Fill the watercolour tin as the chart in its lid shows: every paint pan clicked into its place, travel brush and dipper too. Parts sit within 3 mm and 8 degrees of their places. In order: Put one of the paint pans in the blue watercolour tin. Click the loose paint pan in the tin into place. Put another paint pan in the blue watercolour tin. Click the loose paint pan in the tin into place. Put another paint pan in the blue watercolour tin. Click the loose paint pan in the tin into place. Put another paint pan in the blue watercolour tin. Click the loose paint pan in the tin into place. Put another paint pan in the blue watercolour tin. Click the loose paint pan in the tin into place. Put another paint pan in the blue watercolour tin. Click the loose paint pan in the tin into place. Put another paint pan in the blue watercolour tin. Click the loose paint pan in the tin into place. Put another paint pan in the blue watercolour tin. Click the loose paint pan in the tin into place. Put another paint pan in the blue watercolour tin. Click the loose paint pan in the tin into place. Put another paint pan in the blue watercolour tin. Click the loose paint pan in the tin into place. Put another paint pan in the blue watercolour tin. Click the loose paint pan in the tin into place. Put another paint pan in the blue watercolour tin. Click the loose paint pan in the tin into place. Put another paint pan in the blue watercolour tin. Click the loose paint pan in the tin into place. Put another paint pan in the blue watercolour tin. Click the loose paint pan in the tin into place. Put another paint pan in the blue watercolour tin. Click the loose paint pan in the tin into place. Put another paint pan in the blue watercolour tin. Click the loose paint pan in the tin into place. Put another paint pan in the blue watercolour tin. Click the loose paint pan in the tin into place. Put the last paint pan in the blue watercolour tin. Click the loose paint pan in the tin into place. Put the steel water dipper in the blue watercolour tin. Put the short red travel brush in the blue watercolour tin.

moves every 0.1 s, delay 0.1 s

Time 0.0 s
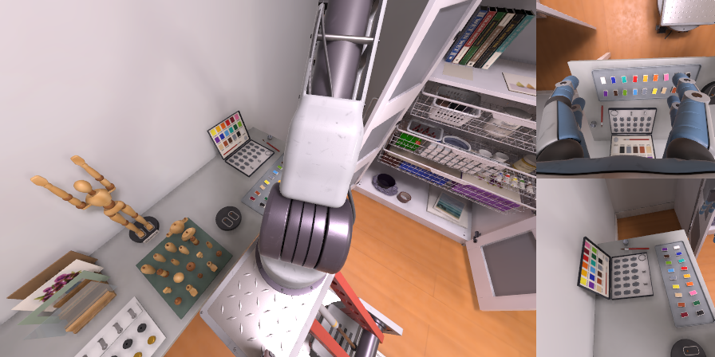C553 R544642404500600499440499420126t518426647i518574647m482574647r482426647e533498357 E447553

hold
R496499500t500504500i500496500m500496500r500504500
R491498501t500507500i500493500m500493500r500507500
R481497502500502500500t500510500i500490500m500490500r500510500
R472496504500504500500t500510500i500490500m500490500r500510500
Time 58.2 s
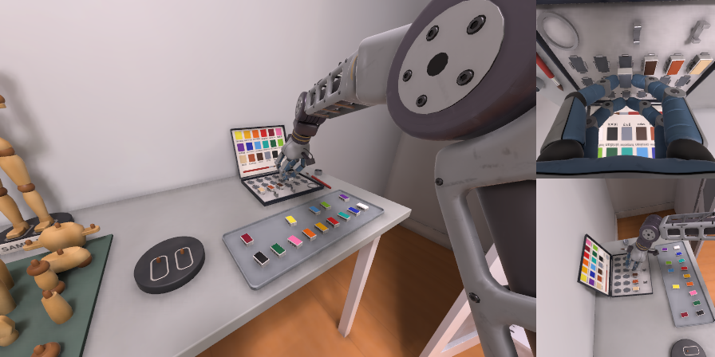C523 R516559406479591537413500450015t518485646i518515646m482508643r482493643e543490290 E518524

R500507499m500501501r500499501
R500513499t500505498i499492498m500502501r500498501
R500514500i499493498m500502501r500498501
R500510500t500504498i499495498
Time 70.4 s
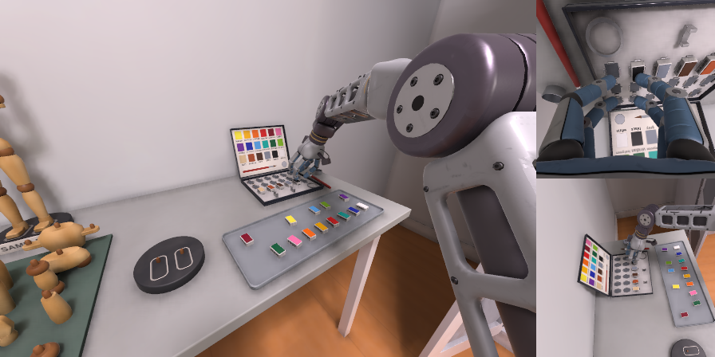C523 R530559412472591532414491451028t518479646i518523650m482520647r482480646e550496298 E518524

R524489470501499499500i500498497
R532497461501498498500i500497497
R534500457501497498500
R535502458501497498500
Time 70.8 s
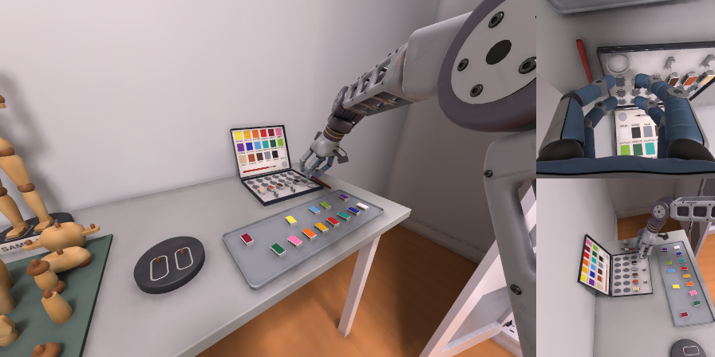C523 R541556398473590533415493448025t518479646i518520647m482520647r482480646e554486284 E518524

R534503458501497498500
R534503458501497498500
R534502457501497498500
R533502459500497498500
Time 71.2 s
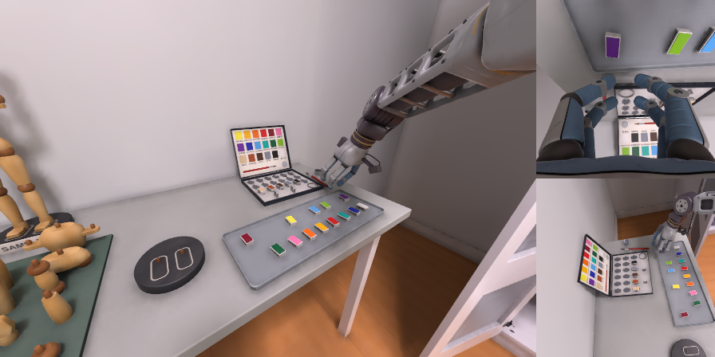C523 R556557381473590534417496445025t518479646i518520647m482520647r482480646e558479269 E518524

R530502463500497497500
R524503470500497498500
R518501478501497498500
R511501486
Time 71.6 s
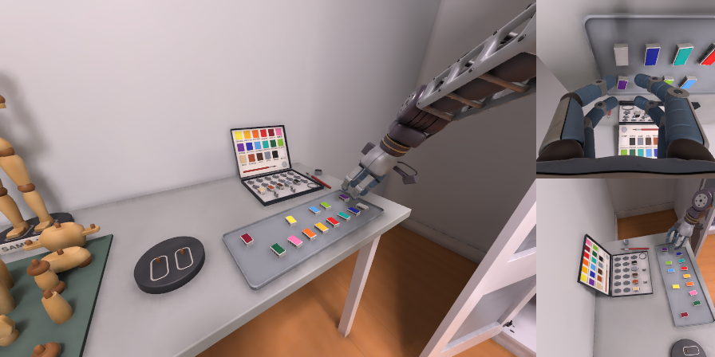C523 R567558368474590534419499441025t518479646i518520647m482520647r482480646e559476259 E518524

R505500494500499499500
hold
hold
hold
R500509501
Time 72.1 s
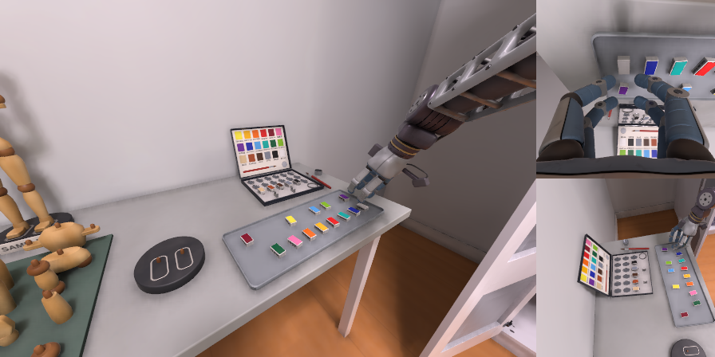C523 R567558367475591534420500441025t518479646i518520647m482520647r482480646e559475258 E518524

R500517502500501500500
R500519502
R500514502t500501500i500497500m500498500r500501500
R500511501500501500500t500505500i500494500m500495500r500504500
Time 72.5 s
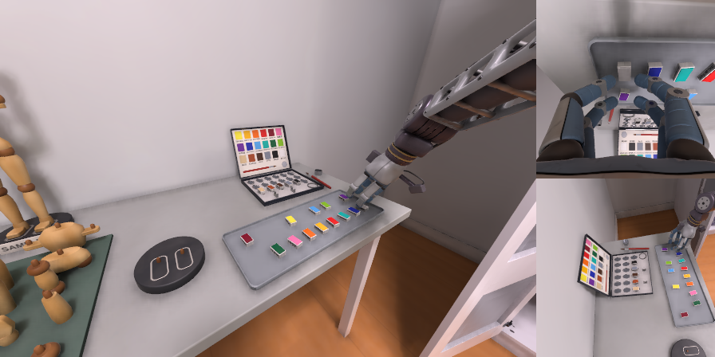C523 R567564368475591534419500441025t518479646i518520647m482520647r482480646e560476260 E518524

R500508500
Rt500504500r500504500
Rt500506498i500490497m500491497r500508498
Rt500516493i500475489m500477489r500523490
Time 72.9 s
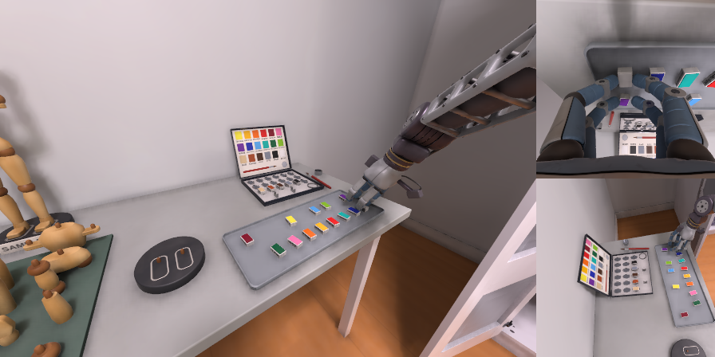C523 R567566368475591534418499442017t518484647i518517647m482515647r482484646e560476261 E518524

Rt500524488i500464480m500467481r500532482
Rt500520490i500470484m500479488r500521488
R500498500t500516493i500475489m500487494r500513494
R500491500t500514494i500479491m500490496r500510495
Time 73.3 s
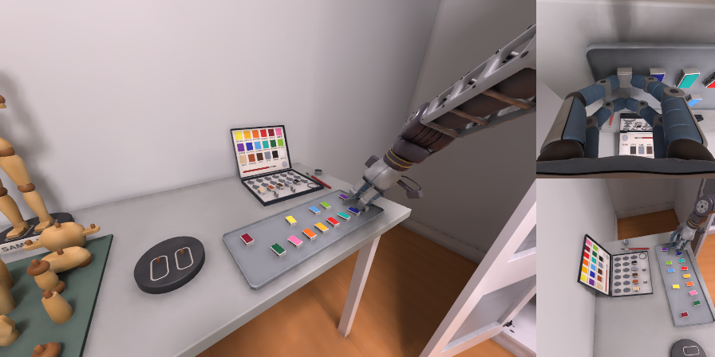C523 R567566368475591534418499442013t518485646i518514646m482504642r482494642e560476261 E518524

R498481504t500510496i500484494m500495498r500505498
R493474511500501500500t500505499i500490497m500501501r500499501
R485477521500502500500t500504499i500493498m500503502r500497502
R476488532500502500500t500504499m500504502r500497501
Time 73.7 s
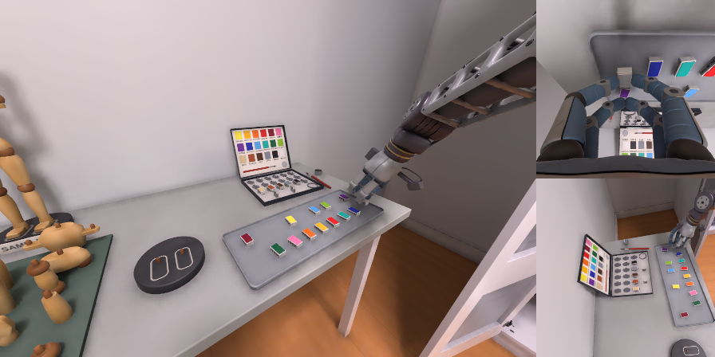C523 R564557372476591535418500443015t518484647i518515647m482506644r482492644e559476261 E518524

R471498540500502500500t501504499i500494499r500497501
R469502543501502500500
R470502543501502500500i500494498
R469503543501502500500m500501500
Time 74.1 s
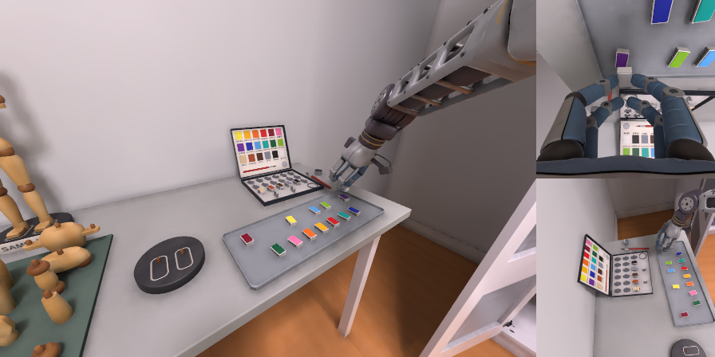C523 R554557386477591535416500445016t519484647i518515647m482509645r482489645e557481274 E518524

R469503543500502500500t500503498i500495498m500502500r500498500
R469503542500502500500t499503499i500496499m500503501r500498501
R472502540501502500500i500497499r500497501
R474502536501502501500t500505499i500494498m500499500r500501500
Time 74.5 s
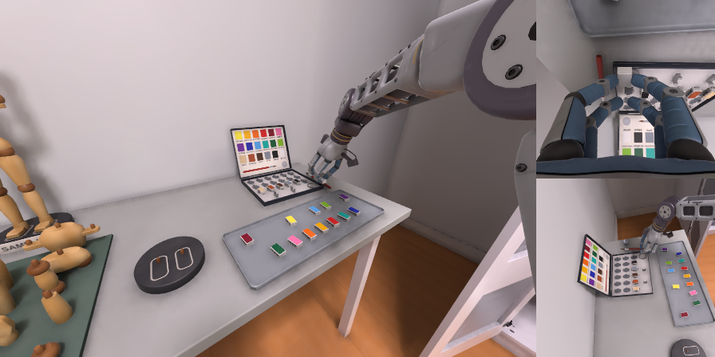C523 R541558403478591535415500448016t518483647i518515647m482511645r482488645e553489289 E518524

R479502530501502501500t500505498
R484502522500502500500t500504498
R491500513501502500500
R496500506t500503499
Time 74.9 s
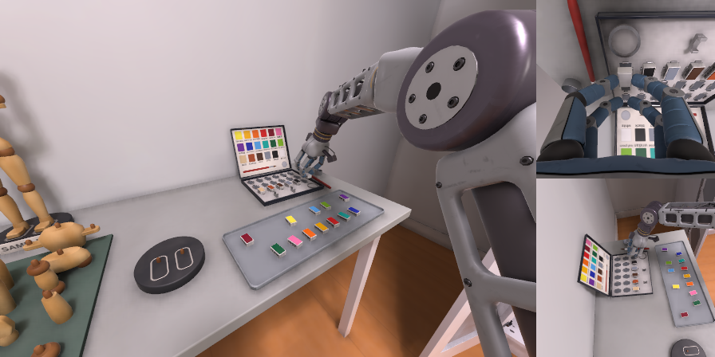C523 R533559414479591536413500450015t518484646i518515647m482510645r482489645e550496298 E518524

Rt500504499
hold
hold
R500507500
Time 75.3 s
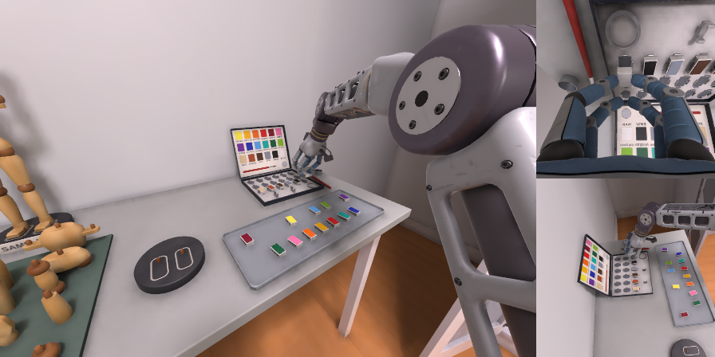C523 R533559415479591537413500451016t518484647i518515647m482510645r482489645e549496298 E518524

R499513500
R499515500i500495498m500501500r500499500
R499510500t500502499i500496499
R500507500t500501500i500499500m500501500r500499500
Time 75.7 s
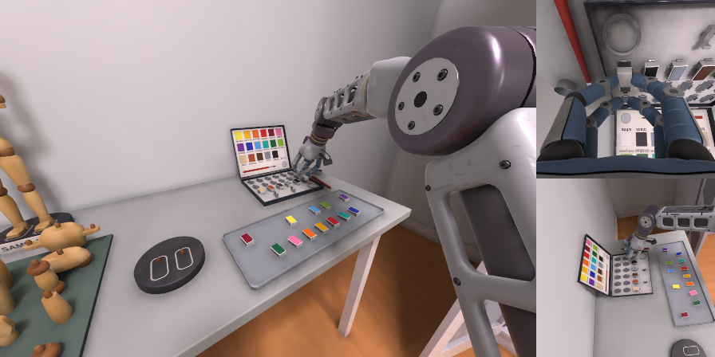C523 R533563415479591537413500450016t518484647i518515647m482510645r482488645e549496298 E518524

R500504500t500499500i500501500
hold
R500502500t500499500i500501500m500501500r500499500
Ri500502500
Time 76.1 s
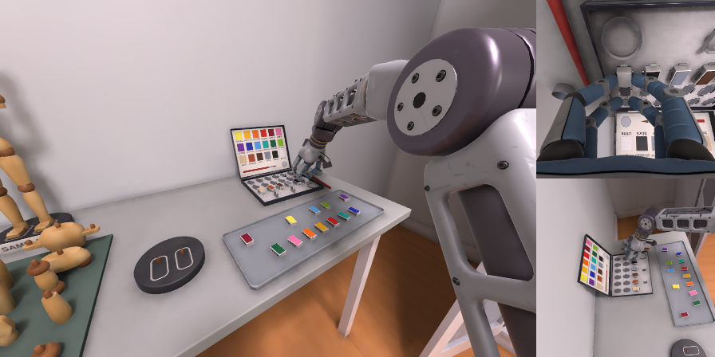C523 R533564415479591537413500450018t518482647i518515647m482511645r482488645e549496298 E518524

R500501500t500497499i500505500m500504500r500496500
R500499500t500496499i500507500m500504500r500496500
R500497500i500508501
R500491500t500499500i500508501
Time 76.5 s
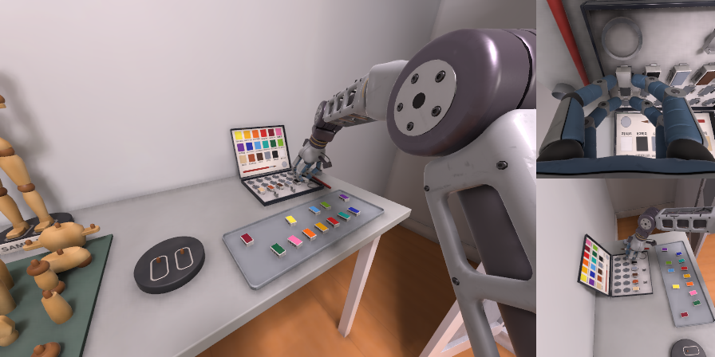C523 R533564415479591537413500450024t518478646i518518646m482514645r482484645e549496298 E518524

R502487501t500499501i500509501m500505501r500496501
R512488506498500502500t500497501i500507500m500509501r500493501
R521494511497500505500t500497500i500503500r500493501
R519501509i500500499m500506501r500494501
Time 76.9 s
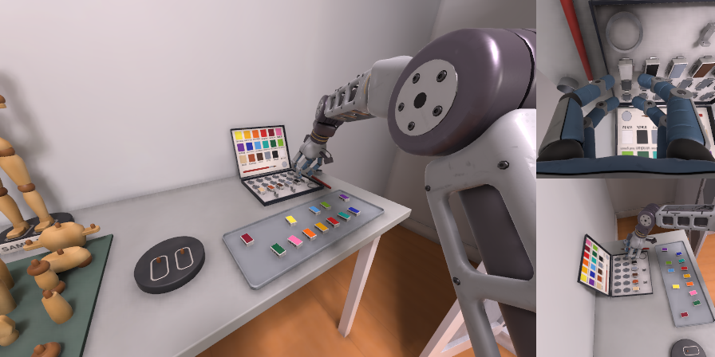C523 R535560417478591535413498450034t518477647i518527647m482520646r482480646e552499301 E518524

R508503504i500498500
R500507501m500502500
R499511500i500499500
R498516500m500501500
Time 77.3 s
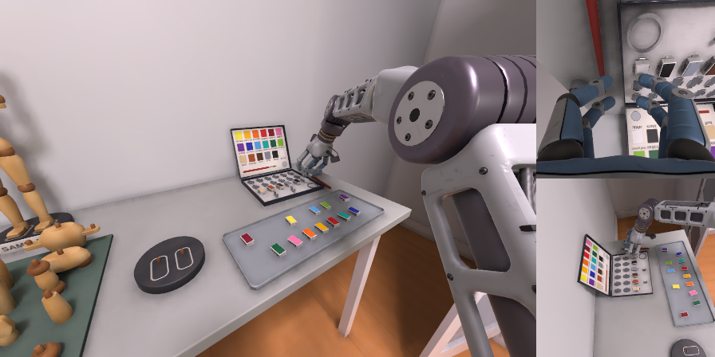C523 R539562419475591534413495450034t518475646i518525647m482524646r482475647e553500302 E518524

R498521500
R499521501
Ri500503504
hold
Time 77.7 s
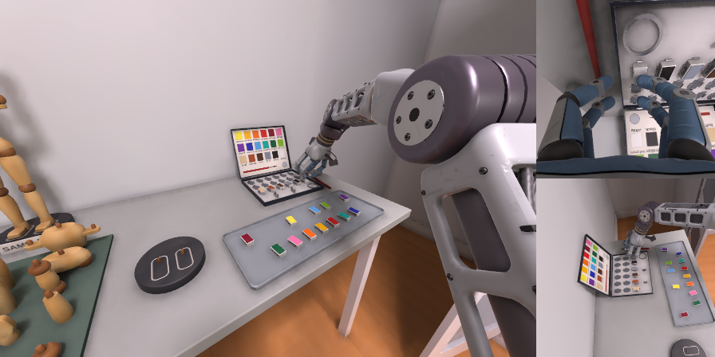C523 R537563419474590534413494451031t518475646i518522642m482525646r482475647e553500303 E518524

R502518501i500505506
Ri500505507
R502511501t500503500i500503505m500497500r500504500
R501500501t500504500i500500504m500496500
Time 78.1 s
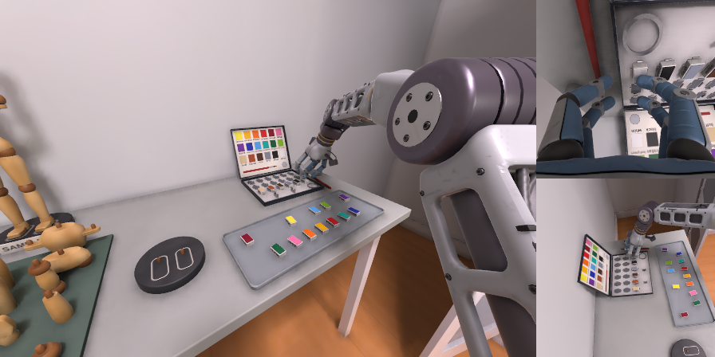C523 R538563419474590534413493451031t518476646i518523644m482525646r482476647e553500303 E518524

R503489497i500499503m500496500
R506479490i500498501
R510477482t500503499i500496499m500496499r500506498
R513489476501501499500t500508497i500489496m500489496r500512496
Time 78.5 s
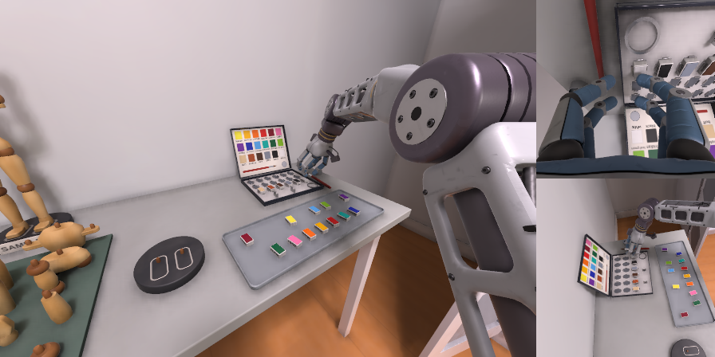C523 R540556415475591534413495451026t518480646i518522646m482520646r482480647e554497299 E518524

R514498474500502499500t500500501i500499500m500500501r500499500
R514501473500502499500t500498501m500503501r500496501
R515502473500502499500
R515502473500502499500r500497501
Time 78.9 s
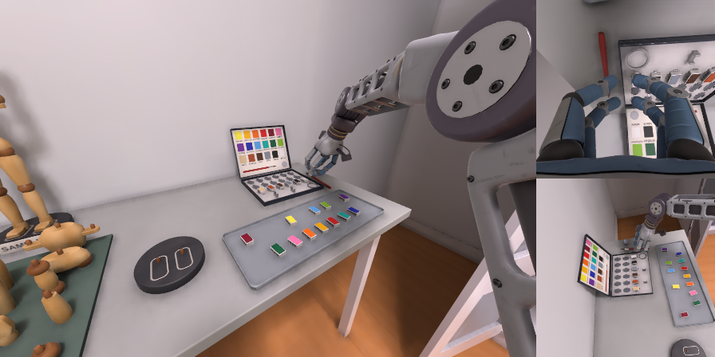C523 R545556405477591535412496453023t518481646i518519646m482519646r482481646e555489288 E518524

R515502473500502499500t500499500
R514502473500502499500
R516502470500503499500
R519503465501504499500
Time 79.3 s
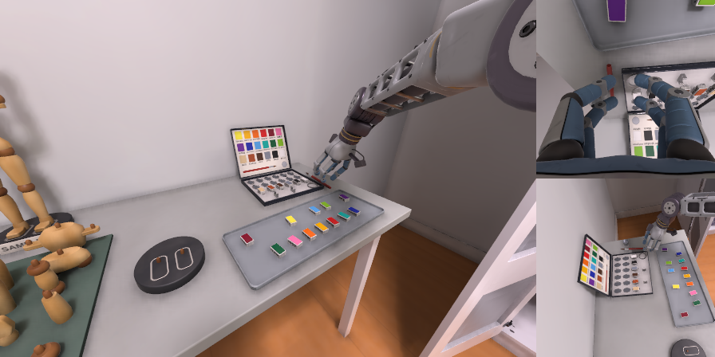C523 R552557393479591537410497456025t518479646i518520646m482520646r482480647e557483277 E518524

R520502465501504498500
R516502471500504498500
R509502482500503498500
R504501492
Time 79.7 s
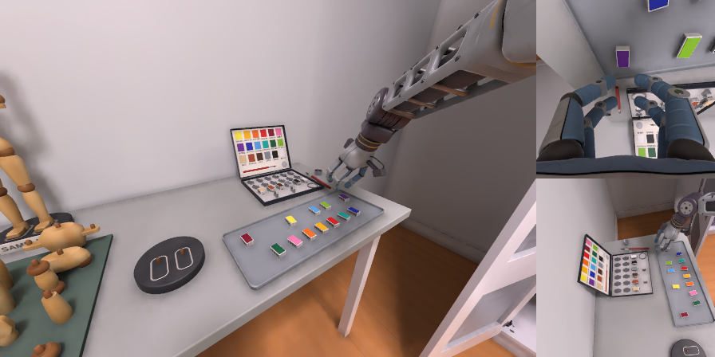C523 R559558381483591539408500461025t518479646i518520646m482520646r482480647e557478266 E518524

hold
R500500500
hold
R500501500
R501508501
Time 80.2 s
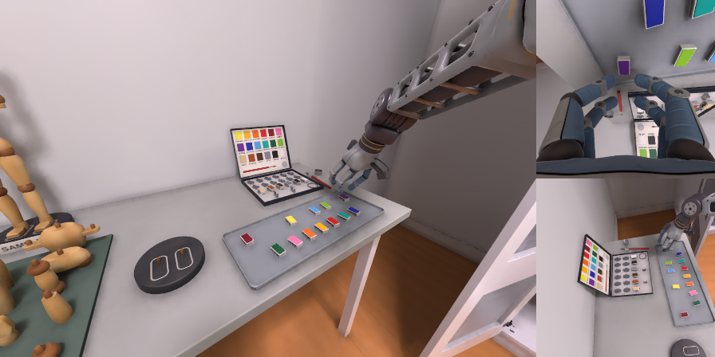C523 R559558381484591539408500461025t518479646i518520646m482520646r482480647e557478266 E518524

R501515502
R501517502
R500515501t500501500i500499500m500499500r500502500
R500511500t500505500i500496500m500496500r500505500
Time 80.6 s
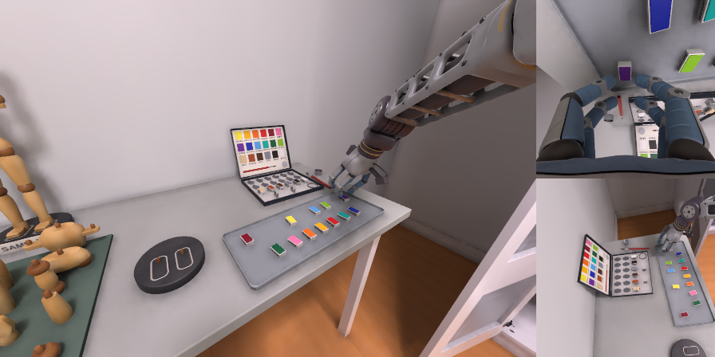C523 R560563382484591539408500461025t518479646i518520646m482520646r482480647e557478268 E518524

R500507500
R500503500t500504500i500496500m500495500r500504500
Rt500504499i500494498m500494498r500507498
Rt500514494i500479491m500480491r500520491
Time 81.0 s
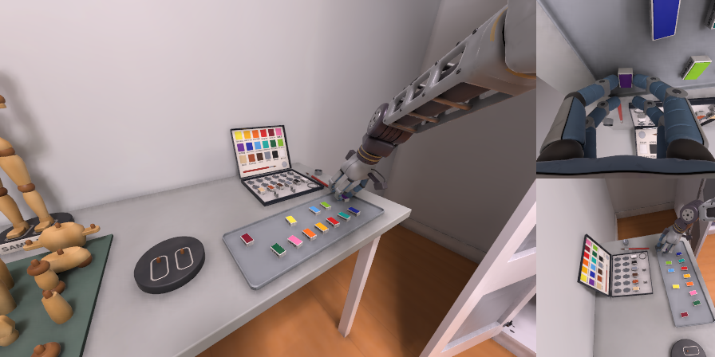C523 R559566382484591539408500461017t518484646i518517646m482515646r482485646e557479268 E518524

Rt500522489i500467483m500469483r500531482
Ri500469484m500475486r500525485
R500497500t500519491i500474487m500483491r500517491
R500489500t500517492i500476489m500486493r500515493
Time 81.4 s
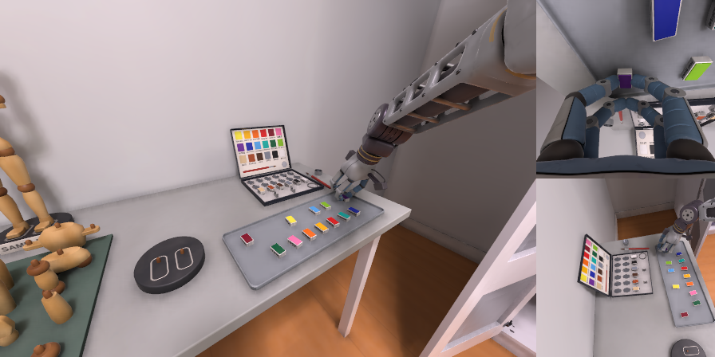C523 R560566381484591539408500461013t518486646i518514645m482505642r482495642e557479268 E518524

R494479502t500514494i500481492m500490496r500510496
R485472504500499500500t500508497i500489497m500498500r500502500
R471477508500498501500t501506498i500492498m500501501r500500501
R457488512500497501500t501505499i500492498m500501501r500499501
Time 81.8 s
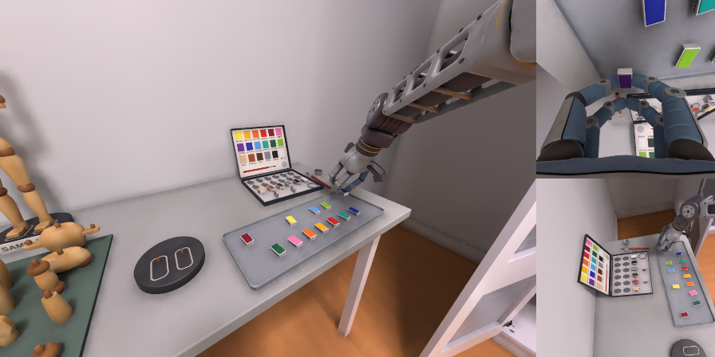C523 R554556383483591539408500460014t518485646i518516646m482507643r482494644e556478267 E518524

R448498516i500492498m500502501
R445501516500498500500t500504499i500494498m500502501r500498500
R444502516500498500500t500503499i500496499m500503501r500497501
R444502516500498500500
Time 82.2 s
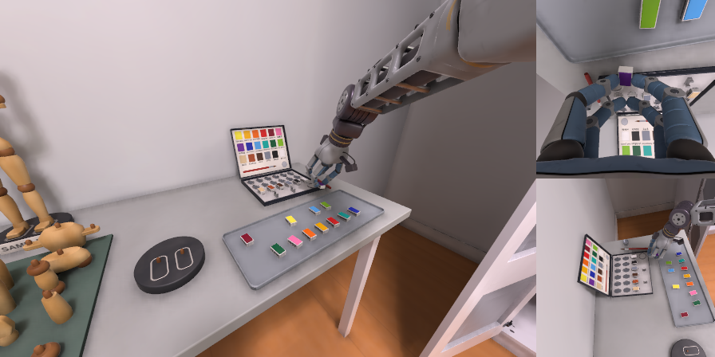C523 R532556389482591538410500457015t519485647i518516647m482509644r482492644e549480273 E518524

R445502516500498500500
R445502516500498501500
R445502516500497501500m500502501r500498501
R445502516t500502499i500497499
